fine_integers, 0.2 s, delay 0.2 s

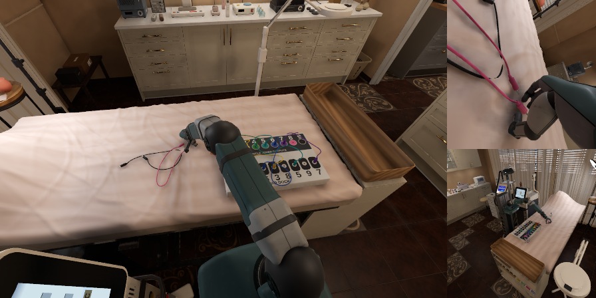R 783 174 -2, 21 -27 -94, 79 62 0, 15, tips 17 25 106, 17 68 108, 6 43 75. Base. Head -12 49. Camera 16 156 798, 64 -14 -75, -21 -98 0
78267,17409,-165,12307,25364,-2151,1539,1728,2537,10645,1735,6840,10768,647,4312,7463,0,0,0,-2141,8543

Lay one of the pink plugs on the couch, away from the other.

78249,17401,-245,12313,25353,-2194,690,1728,3037,10645,1745,6026,10764,649,4313,7476,-2,0,-1,-2141,8536
